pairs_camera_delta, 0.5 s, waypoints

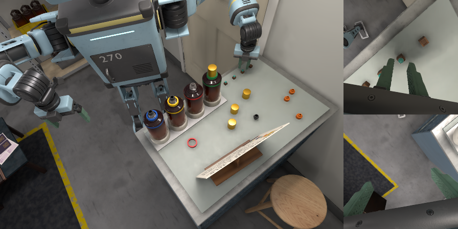R -367 26 777, 14 51 85, 98 -18 -5, 110. L 369 -249 1089, 14 51 85, 94 20 -28, 26. Base. Camera 910, -14 -51 -85

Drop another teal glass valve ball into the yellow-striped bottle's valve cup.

R: position x=+0 y=+0 z=+0 | L: position x=+3 y=+11 z=+19 | base forward=+0 left=+0 turn_left=+0.0
